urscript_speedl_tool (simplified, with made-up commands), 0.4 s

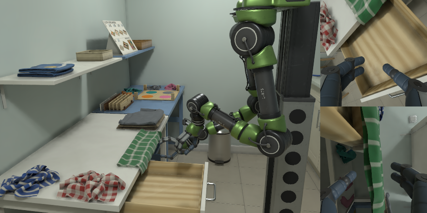R -7 660 1436, -100 7 -6, -7 -100 -1, 69, tips 0 -44 145, 12 42 147, -12 42 147. L 89 552 1177, -50 85 -12, 68 48 55, 36, tips 0 27 145, 12 -26 147, -12 -26 147. Base. Camera 1451, -1 28 96, 100 3 0

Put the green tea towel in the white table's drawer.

right: speedl(in_tool([0.001, -0.002, 0.026, 0.00, -0.04, 0.00]), a=5)
right: rq_move(115)
right: set_thumb([0.000, 0.000, 0.000])
right: set_index([0.000, 0.000, 0.000])
right: set_middle([0.000, 0.000, 0.000])
left: speedl(in_tool([0.180, -0.043, 0.024, -0.22, -0.17, -0.41]), a=5)
left: rq_move(183)
left: set_thumb([0.000, 0.000, 0.000])
left: set_index([0.000, 0.000, 0.000])
left: set_middle([0.000, 0.000, 0.000])
set_base([0.000, 0.000, 0.000])
